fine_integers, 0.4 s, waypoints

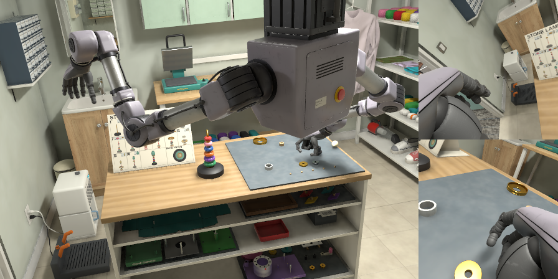R 334 -479 57, -2 37 -93, 100 -6 -4, 30, tips 15 15 109, 24 78 110, 5 43 74, -11 40 66, -27 38 60. L 593 425 535, 0 0 -100, -100 0 0, 96, tips 15 12 123, 26 -105 124, 5 -106 125, -16 -106 122, -40 -102 103. Base. Camera -663 881 901, 72 -56 -41, -64 -77 -8
33431,-47917,5715,-20671,-19400,-3461,3032,1498,1511,10928,2370,7760,11004,500,4326,7394,-1130,3998,6579,-2711,3792,5962,59260,42456,53510,-22216,22212,-1,9600,1501,1197,12309,2592,-10542,12444,500,-10619,12530,-1612,-10640,12166,-3973,-10203,10318,0,0,0

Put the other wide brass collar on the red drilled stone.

33532,-46117,1729,-20604,-19356,-3611,3062,1503,1491,10933,2343,7765,10999,500,4327,7404,-1151,4038,6604,-2738,3786,5971,59255,42453,53494,-22217,22207,-6,9600,1500,1194,12310,2592,-10540,12445,500,-10616,12531,-1612,-10640,12165,-3972,-10202,10319,5,3,0
